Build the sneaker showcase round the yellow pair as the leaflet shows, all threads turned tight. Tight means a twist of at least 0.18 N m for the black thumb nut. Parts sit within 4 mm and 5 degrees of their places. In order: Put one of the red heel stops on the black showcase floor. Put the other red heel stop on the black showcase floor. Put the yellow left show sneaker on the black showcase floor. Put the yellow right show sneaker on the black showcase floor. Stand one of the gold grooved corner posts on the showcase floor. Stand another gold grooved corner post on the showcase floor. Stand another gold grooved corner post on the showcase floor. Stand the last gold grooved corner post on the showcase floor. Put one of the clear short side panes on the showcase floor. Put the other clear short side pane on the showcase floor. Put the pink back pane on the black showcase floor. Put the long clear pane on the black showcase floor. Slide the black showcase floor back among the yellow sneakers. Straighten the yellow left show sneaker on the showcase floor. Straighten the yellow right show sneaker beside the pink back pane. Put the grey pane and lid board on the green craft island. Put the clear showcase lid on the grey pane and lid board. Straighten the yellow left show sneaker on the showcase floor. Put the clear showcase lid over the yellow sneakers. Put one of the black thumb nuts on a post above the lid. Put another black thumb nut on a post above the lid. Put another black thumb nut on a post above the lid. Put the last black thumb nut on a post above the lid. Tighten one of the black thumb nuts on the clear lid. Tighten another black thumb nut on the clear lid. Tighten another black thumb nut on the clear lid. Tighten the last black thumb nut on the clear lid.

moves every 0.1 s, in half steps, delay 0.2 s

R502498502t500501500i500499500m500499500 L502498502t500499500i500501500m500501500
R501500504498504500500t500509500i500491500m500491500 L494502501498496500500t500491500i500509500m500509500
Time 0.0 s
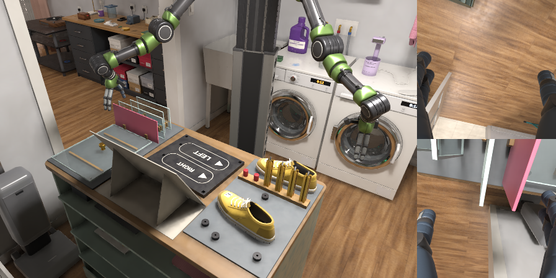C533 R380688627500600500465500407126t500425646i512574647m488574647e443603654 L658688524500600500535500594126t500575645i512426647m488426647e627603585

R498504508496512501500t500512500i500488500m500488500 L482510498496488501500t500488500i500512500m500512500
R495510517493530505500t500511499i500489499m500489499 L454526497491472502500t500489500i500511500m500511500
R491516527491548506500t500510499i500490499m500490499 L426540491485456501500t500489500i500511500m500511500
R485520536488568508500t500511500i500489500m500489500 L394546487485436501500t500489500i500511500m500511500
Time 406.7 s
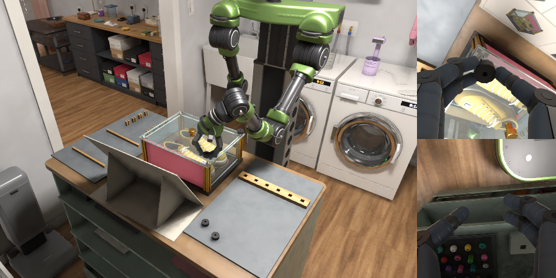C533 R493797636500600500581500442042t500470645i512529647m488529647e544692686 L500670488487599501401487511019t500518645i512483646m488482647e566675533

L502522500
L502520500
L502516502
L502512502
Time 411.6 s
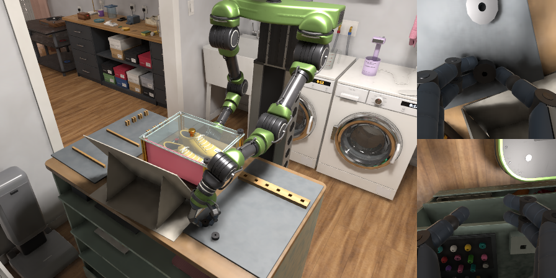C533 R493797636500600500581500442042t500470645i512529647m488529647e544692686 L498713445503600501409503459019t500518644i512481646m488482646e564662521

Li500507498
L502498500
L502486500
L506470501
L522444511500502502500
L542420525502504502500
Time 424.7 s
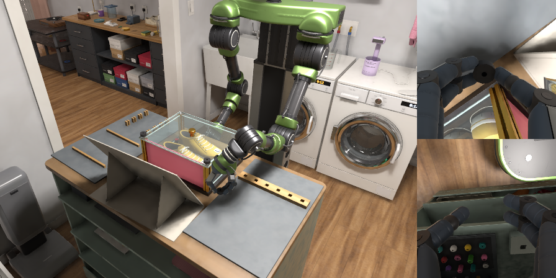C533 R493797636500600500581500442042t500470645i512529647m488529647e544692686 L512701472488599497403488480018t500517644i512482646m488482646e580687540

R502468502e498466498 L500466502e500464500
R502458502e498458498 L500458502e500456500
R500448500e500452500 L502448502e498450500
R500440500e502448502 L502438500t500493498e496446497
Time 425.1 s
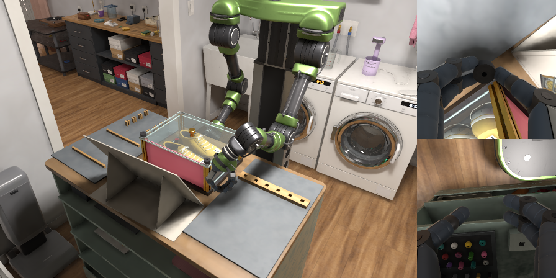C533 R493794636500600500581500442042t500470645i512529647m488529647e544689686 L512697472488599497403488480018t500517644i512482646m488482646e580684540

R500440500e502448502 L502438500e498446498
R502442502e502448502 L502440502e498446498
R502446502e500448500 L502446502e500448500
R502448502e500448500 L502448502e500448500
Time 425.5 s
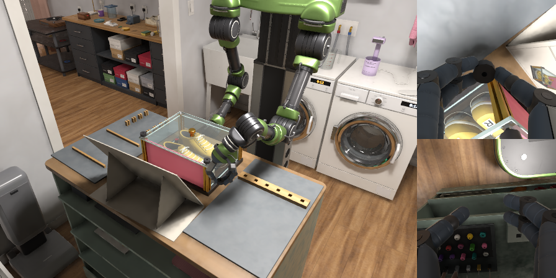C533 R493784636500600500581500442042t500470645i512529647m488529647e545680687 L512687472488599497403488480018t500517644i512482646m488482646e580675540

R500448500e500450498 L502448502e500448500
R500448500e500450500 L502446502e500448500
R500450500e498450498 L502448502e500450500
R502450500e500450500 L502448500e500448500
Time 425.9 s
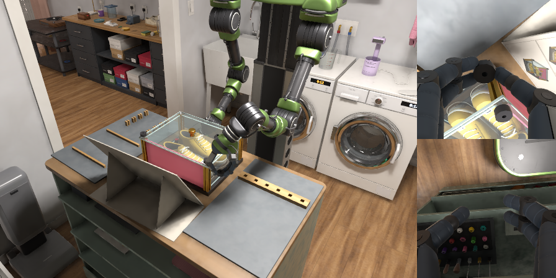C533 R493774636500600500581500442042t500470645i512529647m488529647e545671687 L512678472488599497403488480018t500517644i512482646m488482646e580665540

R502450502e498450500 L502450500e500450500
R502448502e500450500 L502448500e498448500
R500450502e500450498 L500448502e500450500
R500448500e500450500 L500446502e498448500
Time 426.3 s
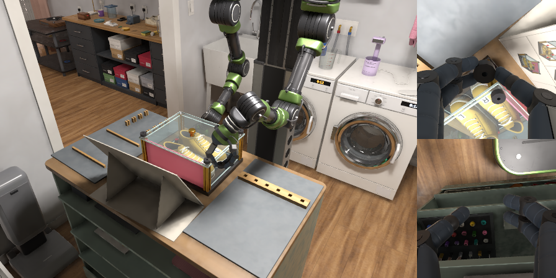C533 R493766636500600500581500442042t500470645i512529647m488529647e545661687 L512670472488599497403488480018t500517644i512482646m488482646e580656540

R500450500e498450500 L502448502e500450500
R502448500e500450500 L502448502e500450500
R502452502e498450500 L502450502e500450500
R502450502e500450498 L502450502e500450500
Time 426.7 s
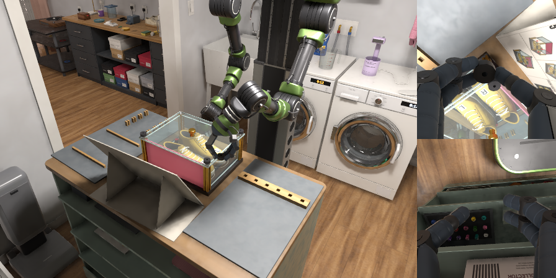C533 R493756636500600500581500442042t500470645i512529647m488529647e545652687 L512659472488599497403488480018t500517644i512482646m488482646e580647539

R502450502e498450498 L502450502e500450500
R500448500e500450500 L502448502e500448500
R500450500e498450498 L502448500e500450500
R500448500e500450500 L502446500e498448500
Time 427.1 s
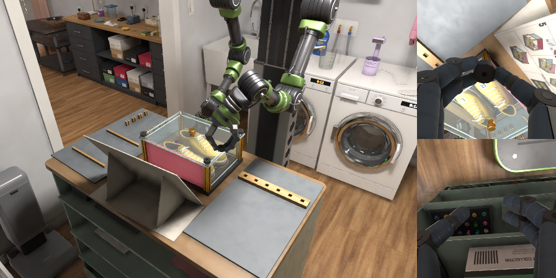C533 R493747636500600500581500442042t500470645i512529647m488529647e545643687 L512650472488599497403488480018t500517644i512482646m488482646e580638540

R502450502e500450500 L502448500e500450500
R502448502e500450500 L502448502e500450500
R502450502e500450500 L502448502e500450500
R502452500e498452498 L502452502e500450502
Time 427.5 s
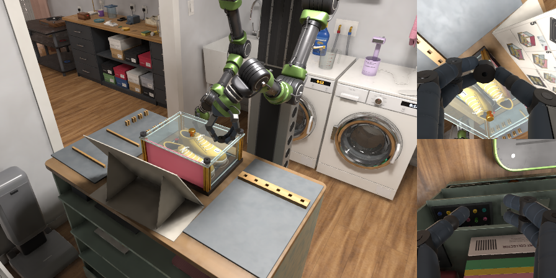C533 R493738636500600500581500442042t500470645i512529647m488529647e545634687 L512641472488599497403488480018t500517644i512482646m488482646e580629539

R502460500e495454495 L502460502e501452504
R500470500e495462493 L502470502e503462505
R500482502e497476495 L502480502e502476502
hold
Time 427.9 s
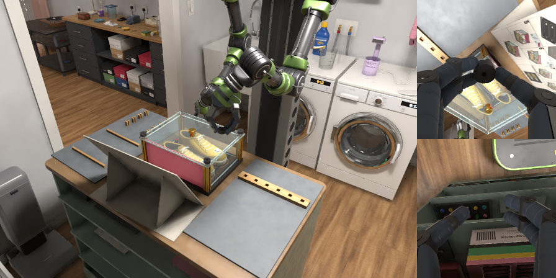C533 R493731636500600500581500441042t500470645i512529647m488529647e545626687 L512634472488599497403488480018t500517644i512482646m488482646e580620540

hold
hold
B499498500
B496487502
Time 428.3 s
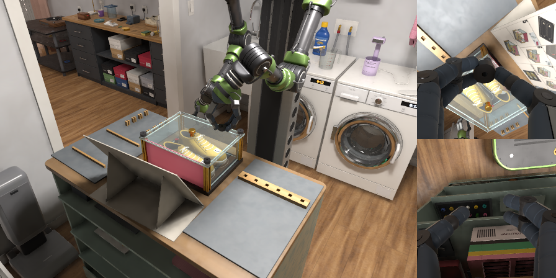C533 R493728636500600500581500442042t500470645i512529647m488529647e544623686 L512631472488599497403488480018t500517644i512482646m488482646e580617540

R502498502 B491472505
B487459507
B485455507
B486458506
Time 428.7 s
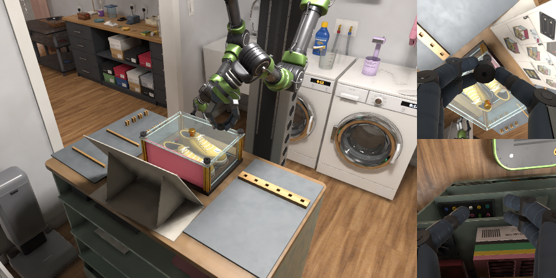C533 R489727640499600501582501442042t500470645i512529647m488529647e540623691 L510632476488599498403487478018t500517644i512482646m488482646e577617545

L500498502 B489468505
B495484503
hold
hold
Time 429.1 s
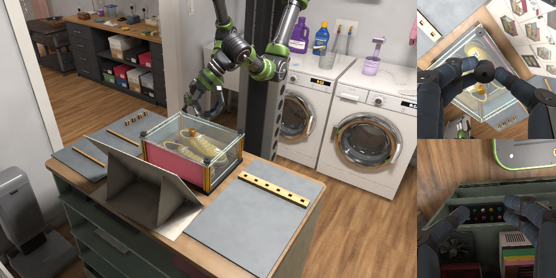C533 R476728656500600499583499444042t500470645i512529647m488529647e528623705 L499630494489599496403488477018t500517644i512482646m488482646e568617560

hold
hold
hold
hold
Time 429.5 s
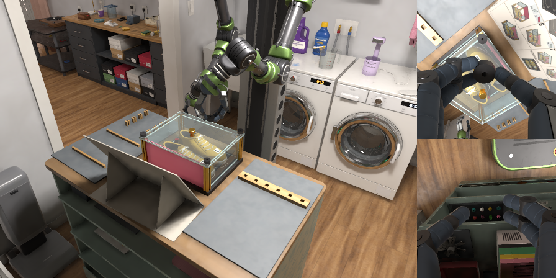C533 R479727652499600500583501444042t500470645i512529647m488529647e527623706 L503632488488599498404488477018t500517644i512482646m488482646e568617560

hold
hold
hold
hold
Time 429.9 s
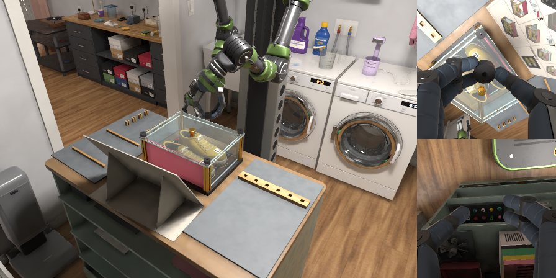C533 R477728655500600500583500444042t500470645i512529647m488529647e528623706 L501630492488599497403488477018t500517644i512482646m488482646e568617561

hold
L496502518500504500500
L489506535500508500500
L477516563500516500500
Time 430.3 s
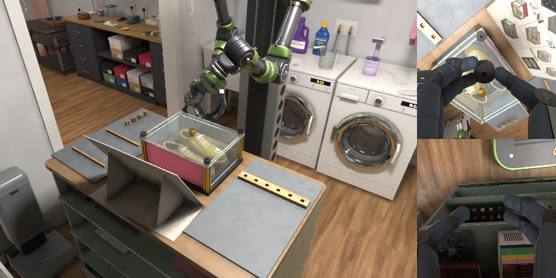C533 R478728653500600500583500444042t500470645i512529647m488529647e528623705 L502631490488599497403488477018t500517644i512482646m488482646e568617560

L470526588500522500500
L461538615500528500500
L455542632500534500500
L451544641500536500500
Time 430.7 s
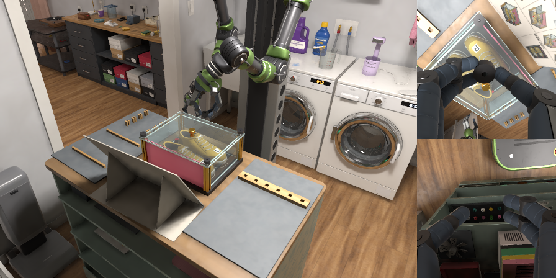C533 R478728654500600500583500444042t500470645i512529647m488529647e528623706 L498634500488599498402488485018t500517644i512482646m488482646e568620565

L451546643500538500500
L449546643500538500500
L449546643500538500500
L451546641502536500500
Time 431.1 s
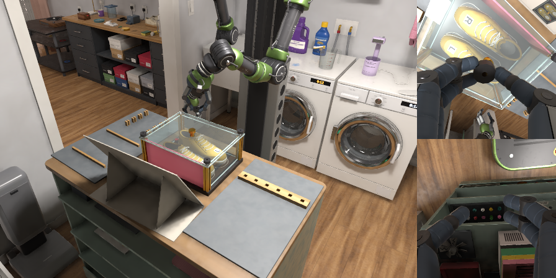C533 R478728654500600500583500444042t500470645i512529647m488529647e528623705 L489643527488599500401488509018t500517644i512482646m488482646e569625577

L451546641502536498500
L451546641502536500500
L451546643500538500500
L451546641500538500500
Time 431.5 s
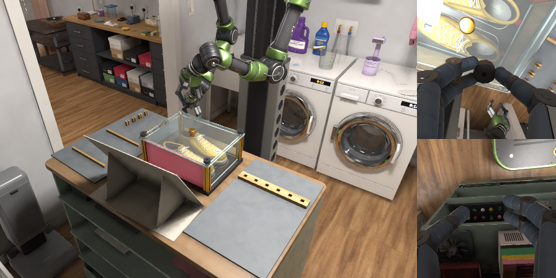C533 R478728654500600500583500444042t500470645i512529647m488529647e528623705 L479651552490599503406489531018t500517644i512482646m488482646e570628587

L454546638500536500500
L460548618502530500500
L469548592502524500500
L484548552
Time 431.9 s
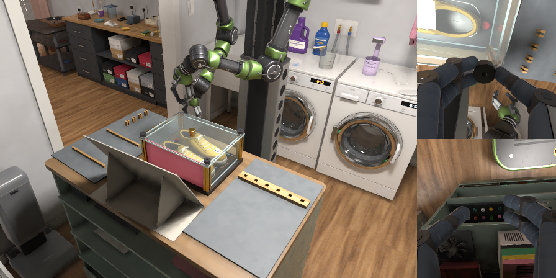C533 R477728654500600500583500444042t500470645i512529647m488529647e528623705 L470660577491599505415490552018t500517644i512482646m488482646e569629594

L496544518
L504530501
L505514497
hold
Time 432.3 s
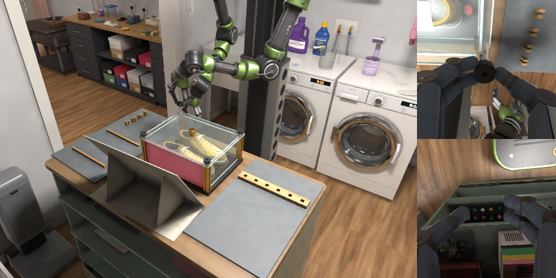C533 R477728654500600500583500444042t500470645i512529647m488529647e528623705 L467668586492599506420490558018t500517644i512482646m488482646e568629596

hold
hold
L504500501
L506504501
L506512501
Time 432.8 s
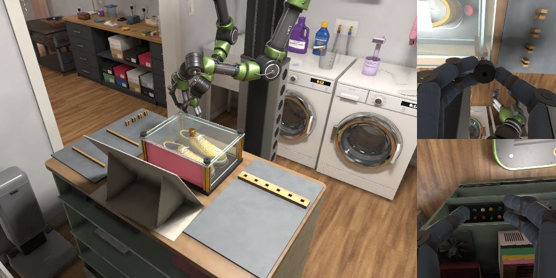C533 R477728654500600500583500444042t500470645i512529647m488529647e528623705 L467670586491599506419489558018t500517644i512482646m488482646e568629596

L504518501
L502520500
L502520500
L502516500
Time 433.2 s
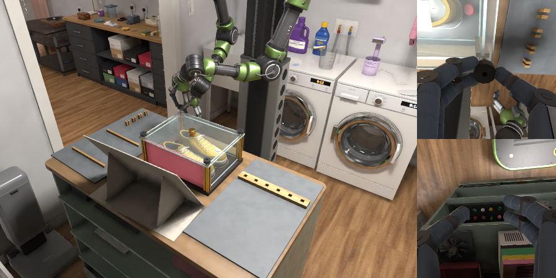C533 R478728654500600500583500444042t500470645i512529647m488529647e528623705 L468672586491599506419489558018t500517644i512482646m488482646e569629596

L502512500
L502508500
L504508503
hold
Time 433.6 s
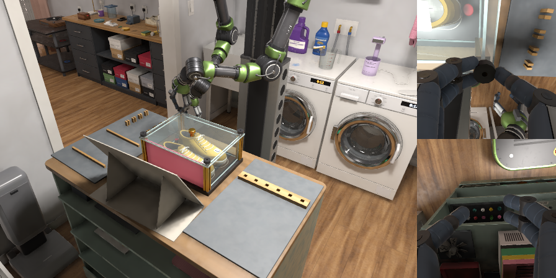C533 R477728654500600500583500444042t500470645i512529647m488529647e528623705 L468675586491599506419489558018t500517644i512482646m488482646e569629596

hold
hold
L504502501
L504502499
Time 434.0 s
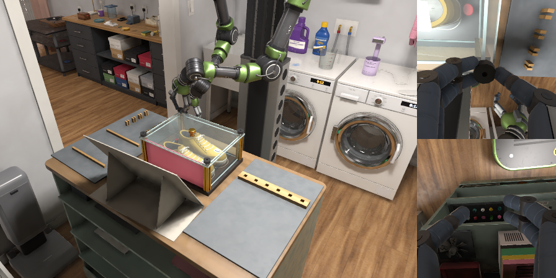C533 R478728654500600500583500444042t500470645i512529647m488529647e528623705 L468675586491599506419489558018t500517644i512482646m488482646e569629596

hold
L504504501
hold
hold
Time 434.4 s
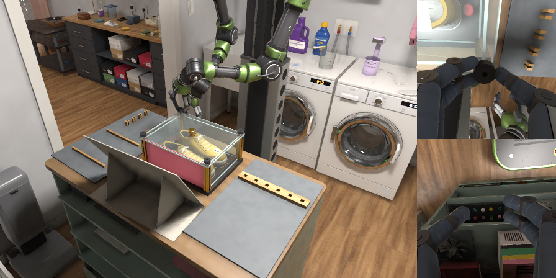C533 R477728654500600500583500444042t500470645i512529647m488529647e528623705 L468676586491599506419489558018t500517644i512482646m488482646e569629596

L504498501
L504494501
L504490501
L502486500
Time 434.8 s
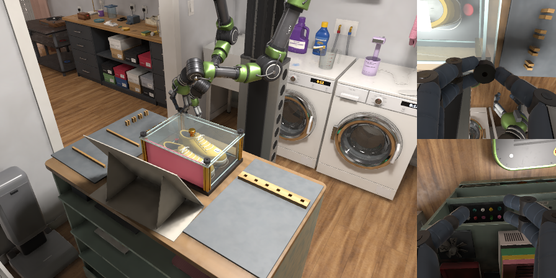C533 R478728654500600500583500444042t500470645i512529647m488529647e528623705 L468675586491599506419489558018t500517644i512482646m488482646e569629596

hold
hold
hold
hold
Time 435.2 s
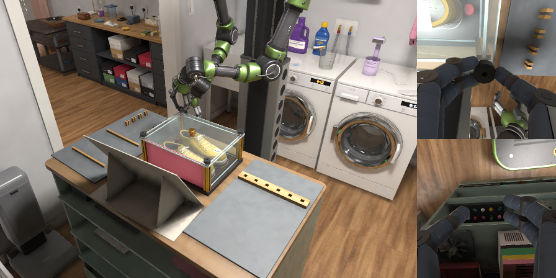C533 R477728654500600500583500444042t500470645i512529647m488529647e528623705 L468674586492599506419489558018t500517644i512482646m488482646e569629596

L502500500
L504504501
L504506501
L504508501
L502506500
L502506500
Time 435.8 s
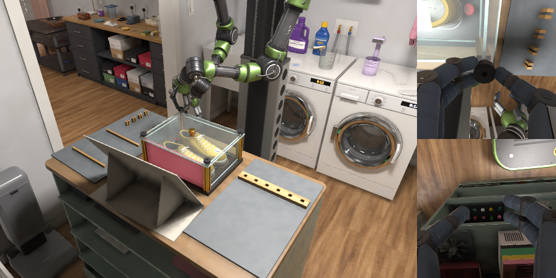C533 R477728654500600500583500444042t500470645i512529647m488529647e528623705 L468674586491599506419489558018t500517644i512482646m488482646e570629596

L502504500
hold
hold
hold
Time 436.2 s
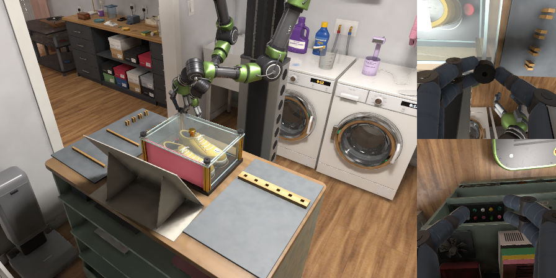C533 R478728654500600500583500444042t500470645i512529647m488529647e528623705 L468676586491599506419489558018t500517644i512482646m488482646e570629596

hold
hold
hold
L504500501
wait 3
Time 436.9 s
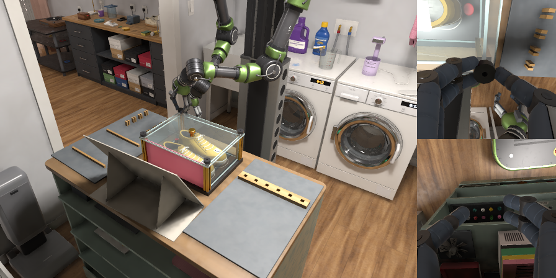C533 R477728654500600500583500444042t500470645i512529647m488529647e528623705 L468676586491599506419489558018t500517644i512482646m488482646e570629597

Rt500494500i500506500m500506500 L504502499t500496499i500504499m500504499
R500498498 L504504499t500501500i500501500m500501500
R498492491500496500500 Lt500501500i500498500m500498500
R490482478500492500500 L502500500t500502500i500497500m500497500
R478464455498482498500 Lt500503500i500495500m500495500
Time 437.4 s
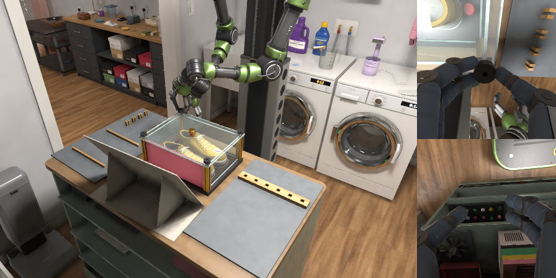C533 R477728654500600500583500444050t500466645i512533647m488532647e528623705 L468676586491599506419489558020t500519645i512482646m488482646e570629597

R467448432498474498500 L502494500t500508500i500492500m500492500
R454430411498466498500 L502484502t500514500i500487500m500487500
R449420398498460498500 L502470502i500489501m500489501
R445414389499458496500 L506456491498496500500t500508500
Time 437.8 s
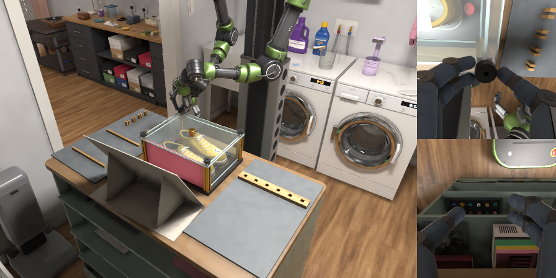C533 R474722647501600499588499452053t500464645i512534647m488534647e527624703 L468676586491599506419489558029t500523645i512477646m488477646e570629597

R443414387499456496500 L512450472498488498500m500496500
R442416384499456496500 L523462435497476493500i500498500m500498500
R442418382499456496500 L534478403496464491500
R442418382499456496500 L543488376494454489500
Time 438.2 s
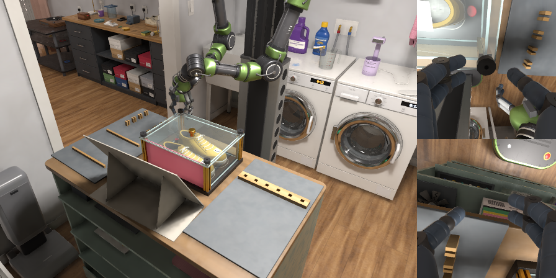C533 R464708628504600499597496475053t500464645i512534647m488534647e523628695 L469670584492600505418490556052t500535645i512467647m488467647e570629596

R442418380499456496500 L547490365494450489500
R444420381499456496500 L549490359496448489500
R447422379499456496500 L549492359496448491500
R449426378501458496500 L551494359496448491500
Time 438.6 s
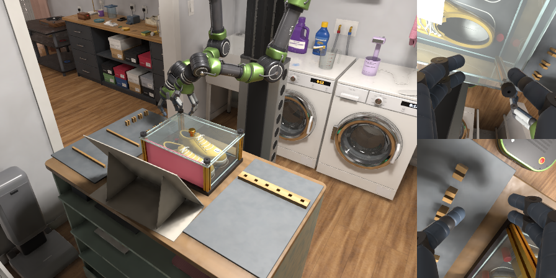C533 R453694607507600500600493502053t500464645i512534647m488534647e514633680 L475667564497600502406497534053t500535645i512465647m488466647e570629592

R452428374501458494500 L551494359498448489500
R457432367501458494500 L549492359500448490500
R464438362501456496500 L549494359500448490500
R469444357501458496500 L549494359500448490500
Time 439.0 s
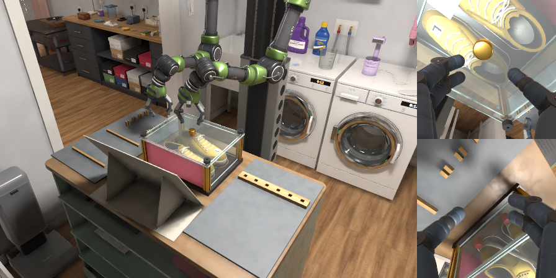C533 R444682587509600502596491525053t500464645i512534647m488534647e501633660 L483666541502600500400502506053t500535645i512465647m488466647e569628586

R474450356501458496500 L549494359500448490500
R478454355503458496500 L549494359502448490500
R479458359503458496500 L548496363502448490500
R482470376503458496500 L540500380504448491500
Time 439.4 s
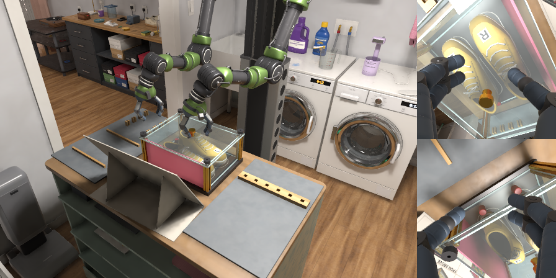C533 R437672563511599507586487549053t500464645i512534647m488534647e489628638 L491665516508600503404508474053t500535645i512465647m488466647e566623575

R483486401501462496500 L531506406504454491500
R489512443500472498500 L517518446502468492500
R494528478 L508528479499484496500
R500528500498494500500 L502524500
